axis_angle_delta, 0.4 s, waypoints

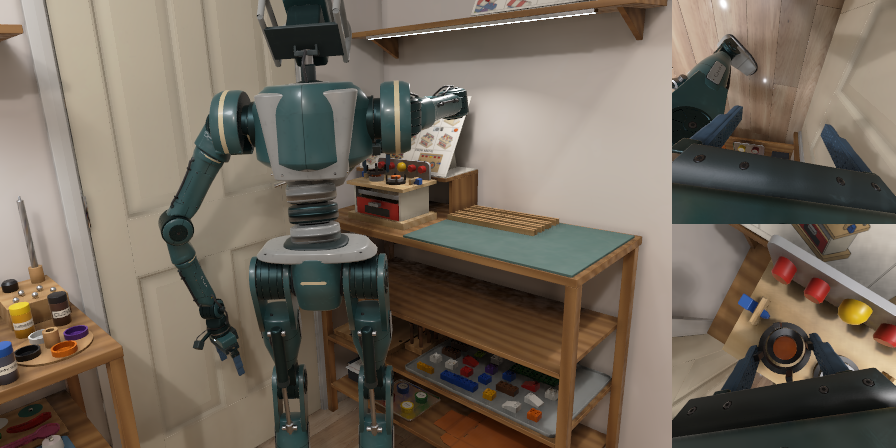R 567 -136 1043, 33 2 -94, 4 -100 -1, 69. L 130 327 514, 14 -14 -98, 72 70 0, 110. Base. Camera -1325 -215 1387, 95 12 -28, 11 -99 -6

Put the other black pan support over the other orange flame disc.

right position: 0.0 0.0 -0.7; rotation: -0.31 -0.95 -0.01 0.5; gripper: 6.0
base: 0.0 0.0 0.0
